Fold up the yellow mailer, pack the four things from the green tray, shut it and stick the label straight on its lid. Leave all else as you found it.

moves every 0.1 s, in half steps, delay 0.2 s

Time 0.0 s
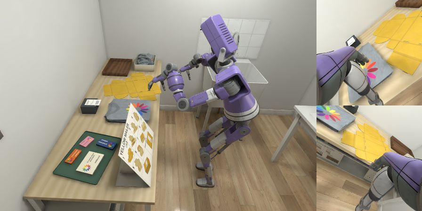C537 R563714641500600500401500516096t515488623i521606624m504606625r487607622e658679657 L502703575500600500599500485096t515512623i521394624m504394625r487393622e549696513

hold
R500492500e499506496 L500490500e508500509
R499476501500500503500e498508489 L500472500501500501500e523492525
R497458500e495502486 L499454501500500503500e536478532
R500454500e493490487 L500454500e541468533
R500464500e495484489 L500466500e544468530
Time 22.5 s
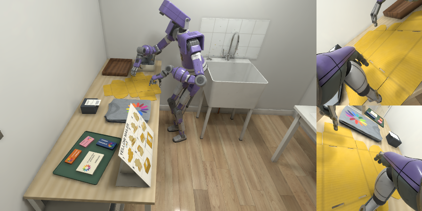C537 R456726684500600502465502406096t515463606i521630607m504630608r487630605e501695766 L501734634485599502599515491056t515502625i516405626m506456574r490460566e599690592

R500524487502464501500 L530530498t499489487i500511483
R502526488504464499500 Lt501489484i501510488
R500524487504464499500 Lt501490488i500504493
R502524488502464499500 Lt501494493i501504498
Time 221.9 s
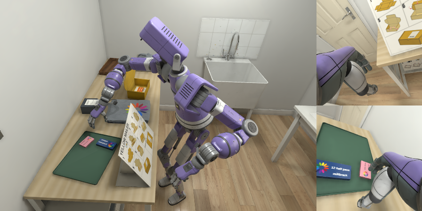C537 R404722492500600500427500431079t515500624i521594625m504594625r487595622e443651578 L529719385492600497593509534041t515481624i521425625m504425625r488425622e618676433

hold
R514510475500486500500
R527522451500474500500
R534528438500468500500
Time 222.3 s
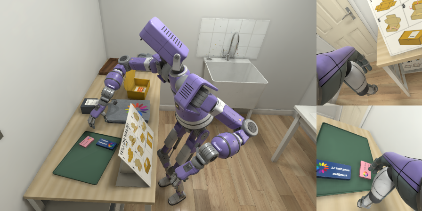C537 R405722490500600500430500429079t515500624i521594625m504594625r487595622e443651577 L529719385492600497593509534041t515481624i521425625m504425625r488425622e617676433

R534528436500466500500
R534526438500466500500
R533526441500468500500e484508451
R529532448500470500500e486508452
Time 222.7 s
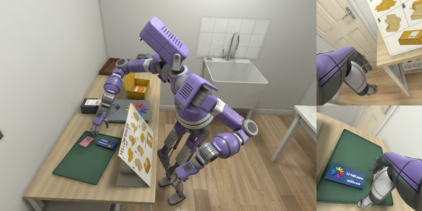C537 R412728477500600500448500414079t515500624i521594625m504594625r487595622e439655567 L529719385492600497593509535041t515481624i521425625m504425625r488425622e617676433

R523538456498474501500e490514457
R515552471e496524466
R508562485500494500500
R503558497
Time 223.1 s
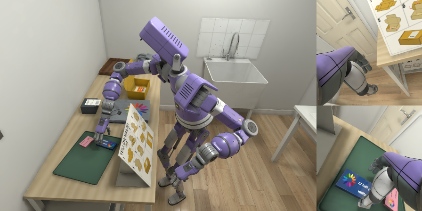C537 R417736468500600500464500407079t515500624i521594625m504594625r487595622e437658558 L529719385492600497593508535041t515481624i521425625m504425625r488425622e617677433

R500548500
R498526501
hold
hold
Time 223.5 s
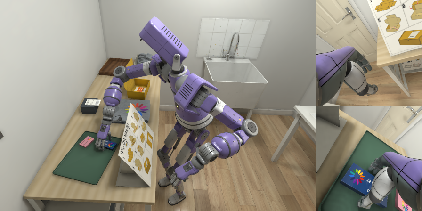C537 R417745467500600500465500406079t515500624i521594625m504593625r487595622e438663555 L529719385492600497593509534041t515481624i521425625m504425625r488425622e617676433

Rt500503500i500497500m500497500r500497500
Rt500508500i500491500m500491500r500492500
Rt500512500i500487500m500488500r500488500
Rt500512500i500488500m500488501r500488500
Rt500512500i500495500m500495501r500495500
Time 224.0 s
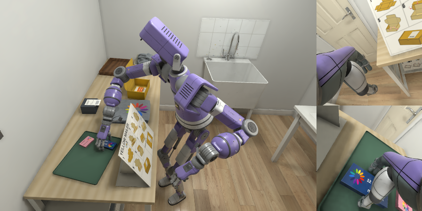C537 R417745467500600499465499406071t515502624i521588625m504589625r487589622e438663555 L529719385492600497593509534041t515481624i521425625m504425625r488425622e617676433

Rt501500500i500495500m500495500r500495500
Rt500502500i500498500m500499500r500495500
Rt501511499i500493499m500497499
Rt501521498i500489499m500496499r500498500
Rt501523497i500488498r500498500
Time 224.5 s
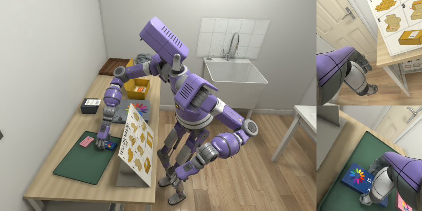C537 R417745467500600500465500406056t515509624i521580625m504580625r487579622e438663555 L529719385492600497593509535041t515481624i521425625m504425625r488425622e617676433

Rt501524497i499487499m500494500r500497499
Ri499486498m500493499
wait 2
R501496502
R499482504
R496450509
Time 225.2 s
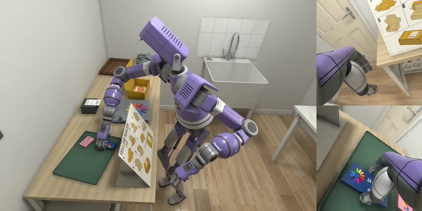C537 R417745468500600500465500406053t515511624i521579625m504579625r487579621e438663555 L529719385492600497593509535041t515481624i521425625m504425625r488425622e617676433

R492424517498502501500
R491422527500506500500
R488434539500512500500
R486450546500522500500e509472545
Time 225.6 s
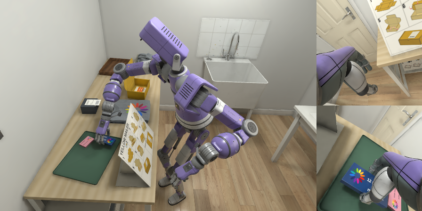C537 R416733471500600500463500407053t515511624i520579625m504579625r487579621e438656562 L529719385492600497593509534041t515481624i521425625m504425625r488425622e617676433

R483466551500530500500
R484478552501532498500
R482482555501534498500
R480480555500534500500t500523496
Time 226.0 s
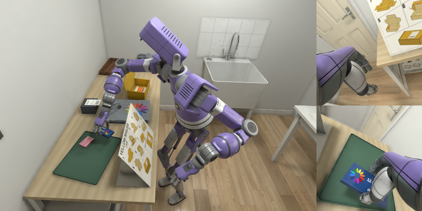C537 R413725481500600500447500416053t515511624i520579625m504579625r487579621e440652572 L529719385492600497593509534041t515481624i521425625m504425625r488425622e617676433

R482482553500532500500
R488488532500520500500
hold
R500500500
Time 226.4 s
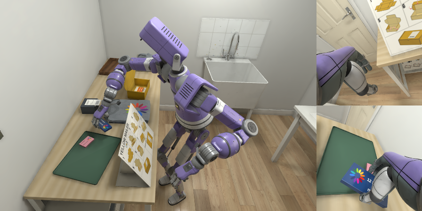C537 R410721491500600499430500429053t515511624i520579625m504579625r487579621e444651579 L529719385492600497593509534041t515481624i521425625m504425625r488425622e617676433

hold
B499500499
B491498490
B478496473
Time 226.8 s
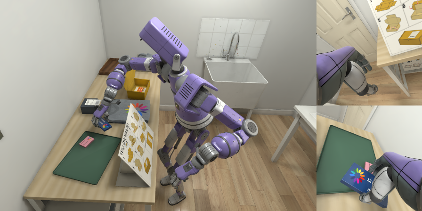C537 R409721491500600500430500429053t515511624i520579625m504579625r487579621e444651579 L529719385492600497593509534041t515481624i521425625m504425625r488425622e617676433

Rt499523496i500486498r501497500 B462494455
B450493441
B445493435
B447493437
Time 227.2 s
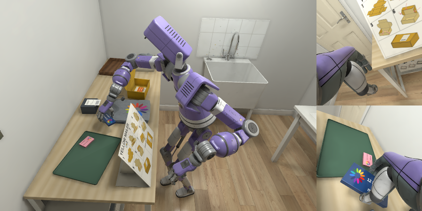C537 R420722514500600500422500437053t514511624i521579625m504579625r488579621e465651597 L527719394492600498597508524041t515481624i521425625m504425625r488425622e621676433

B454494445
B467495461
B483497479
hold
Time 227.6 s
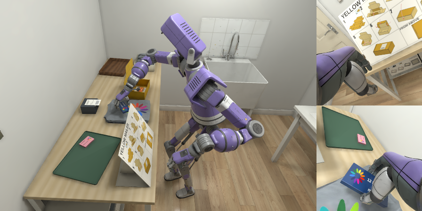C537 R441721543500600499413499450053t514511624i521578625m504579625r488579622e497651618 L527719409491600499599509508041t515481624i521425625m504425625r488425622e625676431

hold
hold
hold
hold
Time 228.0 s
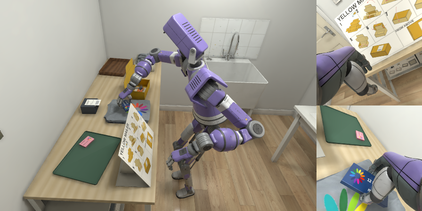C537 R441722544500600500413500451053t514511624i521578625m504579625r488579622e499651619 L526719409492600499599508507041t515481624i521425625m504425625r488425622e625676431

hold
Rt501523497i500487498
hold
hold
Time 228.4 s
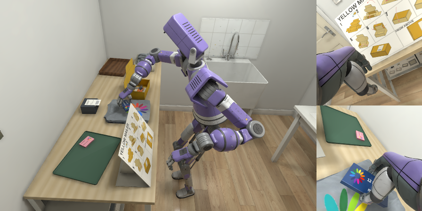C537 R441721544500600500413500451053t514511624i521578625m504579625r488579622e499651619 L526719409492600499599509507041t515481624i521425625m504425625r488425622e625676431

R514498541500514500500
R528496582500526500500
R535496605500534500500
R533496602500532500500
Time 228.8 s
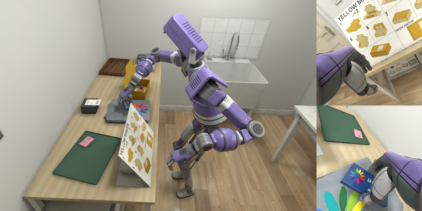C537 R444721553500600500409500459053t514511624i521578625m504579625r488579622e505651625 L526719409492600499599509507041t515481624i521425625m504425625r488425622e625676431

R532496600500532500500
R533496602500534500500t502523496r500497500
R533498602502534499500
R530498601502532499500
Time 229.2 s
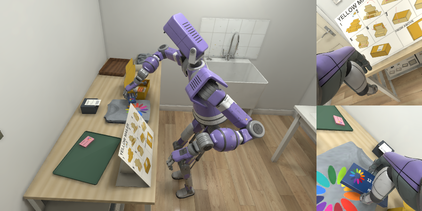C537 R452720576499600499401499485053t514511624i521579625m504579625r488579622e520647635 L527719409491600499599509507041t515481624i521425625m504425625r488425622e625676431

R525496605500528500500
R524498606500522500500
R518498609502516499500
R515500606502514499500
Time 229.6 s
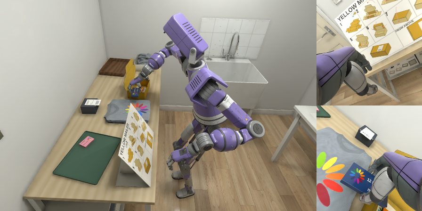C537 R457720595499600500400499502053t515511624i521579625m504579625r488579622e535641640 L527719409491600499599509507041t515481624i521425625m504425625r488425622e625676431

R513498607500514500500e550482509
R512500606500512500500e549486507
R510500602500512500500
R510508600500512500500
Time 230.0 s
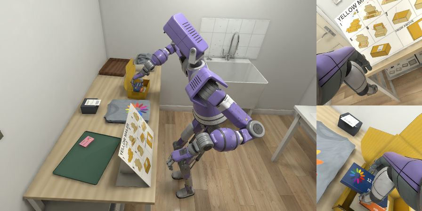C537 R460720617500600500401500511053t515511624i521579625m504579625r488579622e545637642 L527719409491600499599509507041t515481624i521425625m504425625r488425622e625676431

R507530568500508500500
R504554540
R502574515502502499500
R500580504
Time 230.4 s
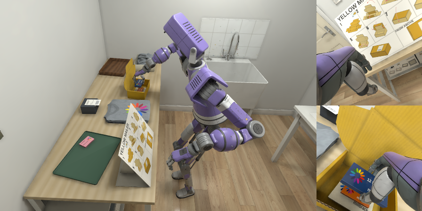C537 R461726633500600500401500517053t515511624i521579625m504579625r488579622e547636642 L527719409491600499599509507041t515481624i521425625m504425625r488425622e625676431

R499568498
R502544499
R502522499
hold
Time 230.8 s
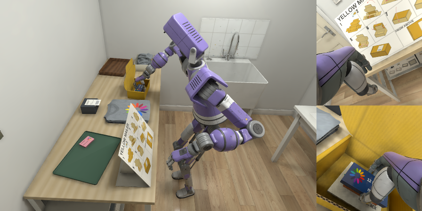C537 R461739633500600500402500518053t515511624i521579625m504579625r488579622e539641641 L527719409492600499599509507041t515481624i521425625m504425625r488425622e625676431

hold
hold
Rt501518498i500490499m500496500
Rt500506500i500497500m500499500r500499500
Rt500499500i500501500m500501500r500501500
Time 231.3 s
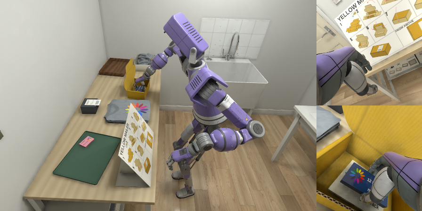C537 R461740633500600500402500518056t515509624i521580625m504580625r487580622e539641641 L527719409491600499599509507041t515481624i521425625m504425625r488425622e625676431

Rt500499500i500501500m500501500r500502500
Rt500499500i500502500m500502500r500502500
Rt500498500i500502500m500503500r500503500
Rt500495500i500507500m500506500r500507500
Rt500493500i500509500m500509500r500510500
Rt500496500
hold
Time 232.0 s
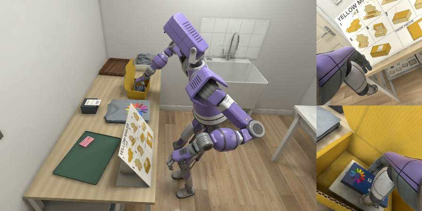C537 R461740633500600500402500518067t515505624i521587625m504586625r487587622e539641641 L527719409491600499599509507041t515481624i521425625m504425625r488425622e625676431

R500496500
R500472500
R500444500
R500418496
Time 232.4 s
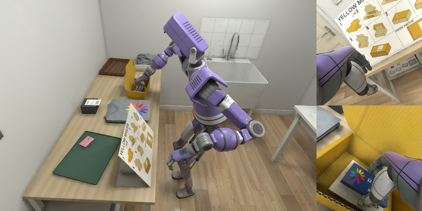C537 R461738633500600500402500518072t515503624i521590625m504590625r487591622e540640641 L527719409492600499599509507041t515481624i521425625m504425625r488425622e625676431

R499410487
R495434454498502501500
R491466421498504501500i500501500m500501500
R487486397500504500500
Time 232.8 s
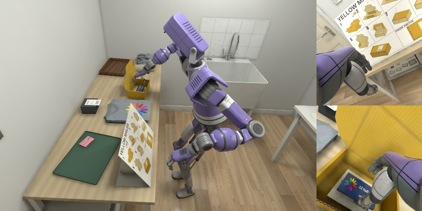C537 R461722630500600500402500519072t515503624i521590625m504590625r487591622e547636642 L527719409491600499599509507041t515481624i521425625m504425625r488425622e625676431

R487494393500504500500t500499500r500501500
R487496388500504500500
R486498391500506500500i500501500m500501500
R480498390499506498500
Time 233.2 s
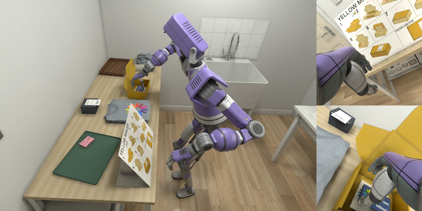C537 R459720608499600500402499522074t515502624i521591625m504591625r487592622e539639641 L527719409492600499599509507041t515481624i521425625m504425625r488425622e625676431

R475500393499506498500t500499500r500501500
R469502397500508500500e406532462
R461504397500512500500i500501500m500501500e395530450
R452502398500514500500
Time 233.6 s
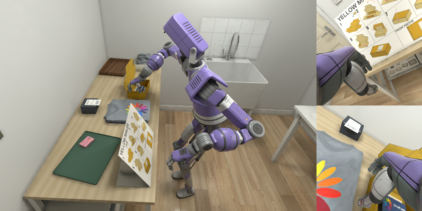C537 R454720586500600500404500527075t515502624i521592625m504592625r487593622e522646636 L527719409492600499599509507041t515481624i521425625m504425625r488425622e625676431

R452504400500512500500
R449506400500512500500
R451506403500512500500t500499500i500501500r500501500
R453504402500512500500e424522408
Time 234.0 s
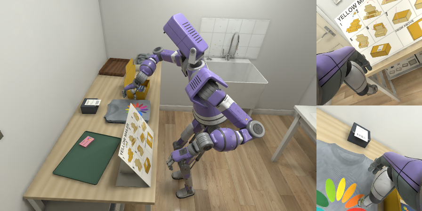C537 R444721565500600500407500536076t515501624i521592625m504593625r487593622e501653621 L527719409492600499599508507041t515481624i521425625m504425625r488425622e625676431

R454504408501512502500e434516409
R470502441
hold
R500498500500500500500
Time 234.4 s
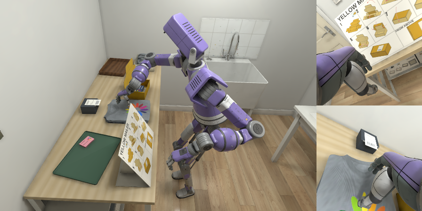C537 R435722547500600500410500543077t515500624i521593625m504593625r487593622e488656604 L527719409492600499599508507041t515481624i521425625m504425625r488425622e625676431

hold
hold
hold
hold
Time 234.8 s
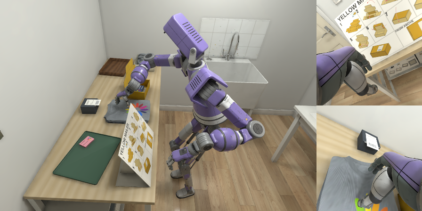C537 R435722547500600500410500543078t515500624i521593625m504593625r487594622e488656604 L527719409491600499599509507041t515481624i521425625m504425625r488425622e625676431

B503501504
B511502516
B523505533
B534508550
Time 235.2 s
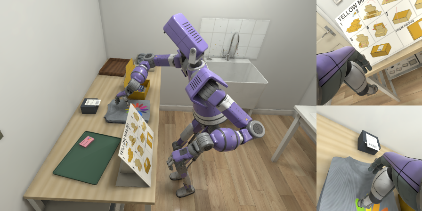C537 R434721544500600500409500541078t515500624i521593625m504593625r487594622e485656602 L528719408491600499599509509041t515481624i521425625m504425625r488425622e625676432

B542511562
B546513568
B547513570
B544512566
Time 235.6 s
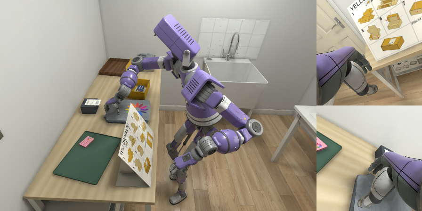C537 R415722513500600500403500526078t515500624i521593625m504593625r487594622e457656579 L531719395492600497596509525041t515481624i521425625m504425625r488425622e624676434

B539510559
B530508545
R502498501 B519504528
hold
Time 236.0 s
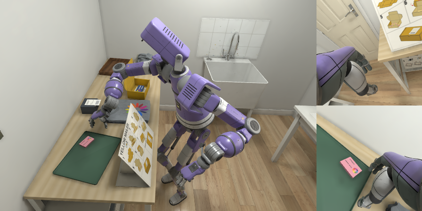C537 R403722479500600500400500509078t515500624i521593625m504593625r487594622e433656551 L537719382492600496591508541041t515481624i521425625m504425625r488425622e622676437

hold
hold
hold
hold
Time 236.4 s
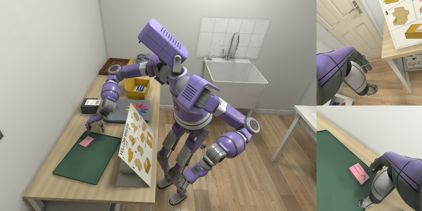C537 R403722476500600500400500507078t515500624i521593625m504593625r487594622e431656548 L538719381492600496590509543041t515481624i521425625m504425625r488425622e622676437

hold
hold
R481510497500514500500
R460522493500526500500
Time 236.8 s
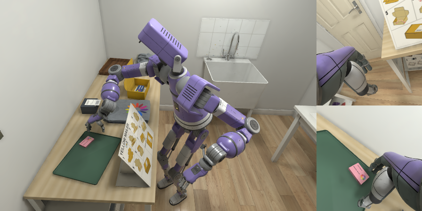C537 R402722476500600500400500507078t515500624i521593625m504593625r487594622e431656548 L538719381492600496590509543041t515481624i521425625m504425625r488425622e622676437

R449528491500532500500
R449526491500532500500
R452526493500532500500
R452526493500534502500
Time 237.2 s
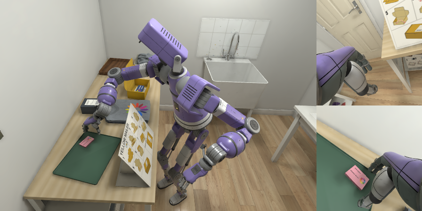C537 R393727475501600500404500527078t515500624i521593625m504593625r487594622e431660540 L538719381492600496590509543041t515481624i521425625m504425625r488425622e622676437

R456532494500530502500
R464540495500526502500
R479552496e509520462
R489560498498506502500e511522471
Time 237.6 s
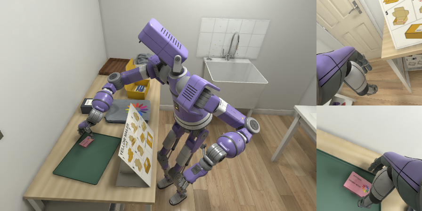C537 R384733473501600500412500548078t515500624i521593625m504593625r487594622e432664529 L538719381492600496590509543041t515481624i521425625m504425625r488425622e622676437

R496558501
R498544500
R500528500
R500510500
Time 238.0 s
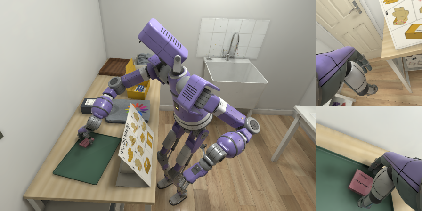C537 R383745473500600500413500550078t515500624i521593625m504593625r487594622e435669525 L538719381492600496590509543041t515481624i521425625m504425625r488425622e622676437

Rm501501501
Rt500504500i500497500m501497501r500498500
Rt500510500i500492500m500491501r500492500
Rt500513500i500488500m500488500r500489500
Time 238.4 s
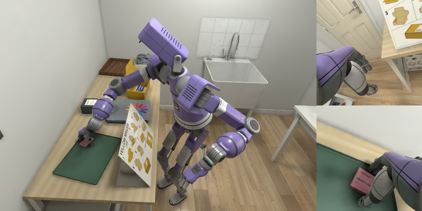C537 R383745473499600500413499550076t515501624i521593625m504592625r487593622e435669524 L538719381492600496590509543041t515481624i521425625m504425625r488425622e622676437

Rt500513500i500488500m500488500r500489500
Rt500502500i499500500m501500500r500495500
Rt501511500i500496500m500499500r500495500
Rt502518498i500492499m500497499
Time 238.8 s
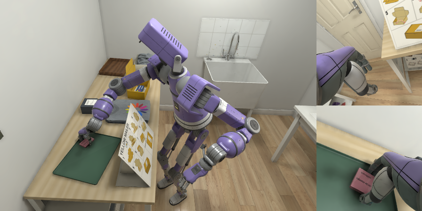C537 R383745473499600500413500550055t514511624i521581625m504581625r487581622e435669524 L538719381492600496590509543041t515481624i521425625m504425625r488425622e622676437

Rt502524497i500488499m500494500
Rt501521497r500496499
Rt501522496i499487498m500494499
Ri499486498m500493499
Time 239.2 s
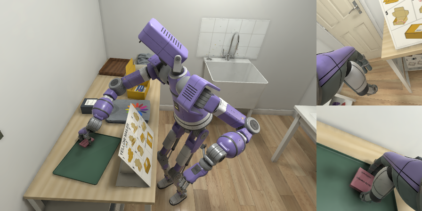C537 R383745473499600500413500550051t515515624i521580625m504581625r487581622e435669524 L538719381492600496590509543041t515481624i521425625m504425625r488425622e622676437

hold
Rr501496500
R500502502
R500494502
R502482502
R505454505
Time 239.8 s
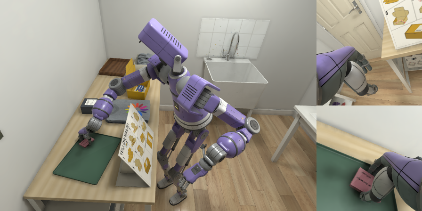C537 R383745473500600500413500550050t516515624i521580625m504580625r487580622e435669525 L538719381492600496590509543041t515481624i521425625m504425625r488425622e622676437

R512430512t499522496
R520422519500496500500
R527432525502490498500e484462556
R530452529502480498500e489466561
